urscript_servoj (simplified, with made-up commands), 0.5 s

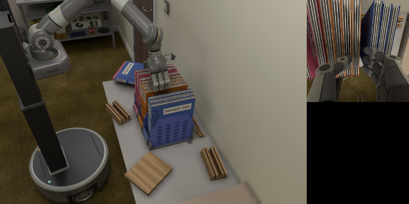R joints 5 51 -59 89 30 68 9, 527 -446 347, 8 -14 -99, -22 -97 12, 31, tips 0 -29 176, 30 26 178, 0 26 178, -30 26 178. Torso joints 867. Base. Camera -17 -1356 1181, 36 65 -67, 88 -48 1
servoj([0.0857, 0.8933, -1.0222, 1.5555, 0.5296, 1.1843, 0.1635])
rq_move(203)
set_thumb([0.000, -0.029, 0.176])
set_index([0.030, 0.026, 0.178])
set_middle([0.000, 0.026, 0.178])
set_ring([-0.030, 0.026, 0.178])
set_torso([0.867])
set_base([0.000, 0.000, 0.0000])

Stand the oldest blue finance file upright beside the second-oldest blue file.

servoj([-0.0816, 0.7553, -1.0461, 1.6813, 0.4468, 1.0510, 0.0319])
rq_move(193)
set_thumb([0.000, -0.031, 0.176])
set_index([0.030, 0.028, 0.178])
set_middle([0.000, 0.029, 0.178])
set_ring([-0.030, 0.028, 0.178])
set_base([0.000, 0.000, -0.0002])
